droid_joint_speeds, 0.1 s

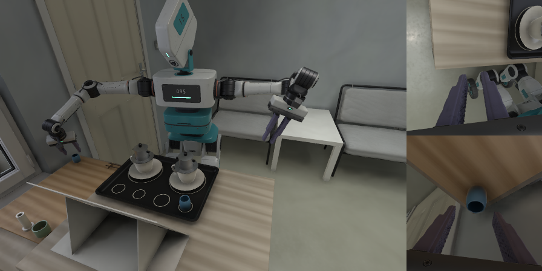R joints 101 82 -124 75 -99 91 143, 277 -671 753, -41 -23 -88, 50 -86 -1, 64. L joints 121 77 -98 86 -64 108 17, 401 427 1004, 0 -34 -94, 0 -94 34, 24. Torso joints 263. Base. Camera 1139 301 1438, -85 -16 -50, -17 98 -3

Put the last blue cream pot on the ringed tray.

[-0.02, -0.01, -0.01, -0.05, 0.02, -0.03, -0.03, 0.50, 0.00, -0.01, 0.00, 0.01, 0.00, 0.00, 0.02, 0.81, 0.000, 0.000, 0.000, 0.00]
